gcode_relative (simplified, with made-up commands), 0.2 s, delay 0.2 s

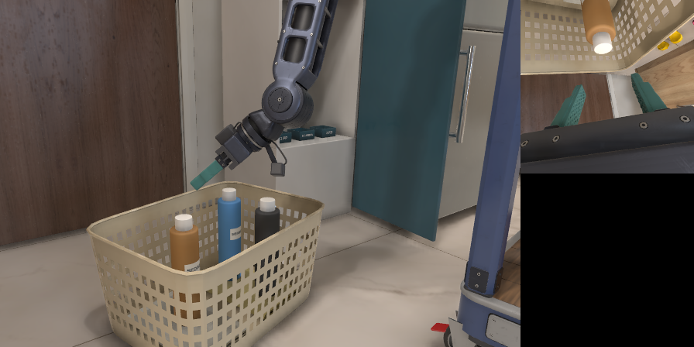R 711 559 346, 59 46 -67, -61 79 0, 68. Camera 60 1016 567, 70 -66 -26, -68 -73 1

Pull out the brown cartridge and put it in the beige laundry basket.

G4 P0
